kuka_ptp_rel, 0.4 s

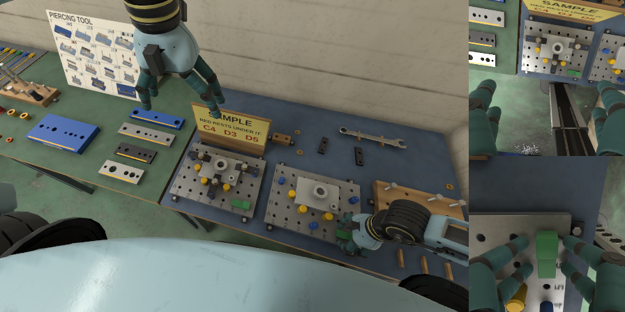R joints 34 91 -84 135 -130 56 64, 236 -317 37, -1 1 -100, -99 13 1, 37, tips 19 -28 131, 19 26 131, -19 25 131, -19 -25 131. L joints 116 48 -87 119 116 -100 164, 362 142 396, 0 0 -100, 0 -100 0, 112, tips 19 66 131, 19 -66 131, -19 -66 131, -19 66 131. Torso joints 832. Base. Camera 117 9 654, 48 7 -87, 15 -99 0

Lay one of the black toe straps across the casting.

R: PTP_REL {A1 3.19, A2 4.04, A3 4.47, A4 3.15, A5 8.15, A6 3.53, A7 -8.58}
R: GRIP(18.0)
R: SET_thumb({thumb_x 0.0, thumb_y 6.0, thumb_z -0.6})
R: SET_index({index_x 0.0, index_y -9.3, index_z -2.0})
R: SET_middle({middle_x 0.0, middle_y -9.0, middle_z -2.0})
R: SET_ring({ring_x 0.0, ring_y 9.1, ring_z -2.2})
